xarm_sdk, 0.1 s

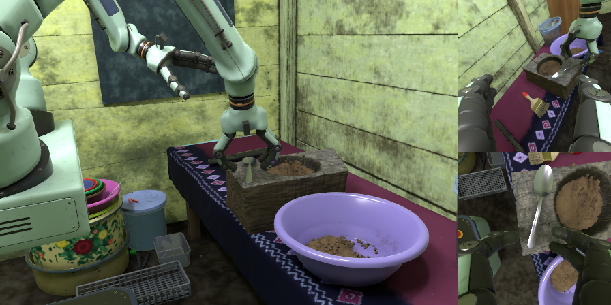R 588 64 178, 17 23 -96, 94 -32 9, 57, tips 0 -41 166, 15 39 168, -15 38 167. L 560 338 376, 67 -58 -46, -74 -58 -34, 152, tips 0 92 177, 15 -91 178, -15 -91 178. Camera 186 -807 519, 35 88 -30, 92 -38 -4
right.set_servo_cartesian([588.4, 64.3, 178.1, 174.5, -15.8, 73.0])
right.set_gripper_position(319)
right.move_thumb(0.0, -40.9, 166.5)
right.move_index(15.2, 39.2, 167.6)
right.move_middle(-15.2, 38.4, 166.9)
left.set_servo_cartesian([559.7, 337.9, 375.6, -143.5, -54.7, -82.8])
left.set_gripper_position(850)
left.move_thumb(0.0, 92.1, 176.5)
left.move_index(15.2, -90.7, 178.0)
left.move_middle(-15.2, -90.7, 178.0)

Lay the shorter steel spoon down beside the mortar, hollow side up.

right.set_servo_cartesian([575.1, 54.4, 198.3, 174.3, -20.6, 68.5])
right.set_gripper_position(393)
right.move_thumb(0.0, -48.9, 176.5)
right.move_index(15.2, 45.2, 176.6)
right.move_middle(-15.2, 46.0, 177.3)
left.set_servo_cartesian([559.4, 337.6, 376.2, -143.5, -54.7, -82.8])
